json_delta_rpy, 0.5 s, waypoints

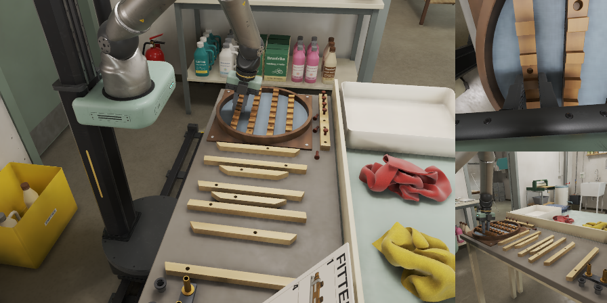R 379 101 34, -18 0 -98, 98 0 -18, 19. Base. Camera 545 -972 703, -15 77 -62, 98 17 -2

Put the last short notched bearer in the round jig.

{"arm": {"position": {"x": -3.8, "y": 0.1, "z": -5.2}, "rotation": {"roll": -0.1, "pitch": -10.1, "yaw": 0.0}, "grip": 0.00}, "base": {"forward": 0.0, "left": -0.3, "turn_left": 0.0}}
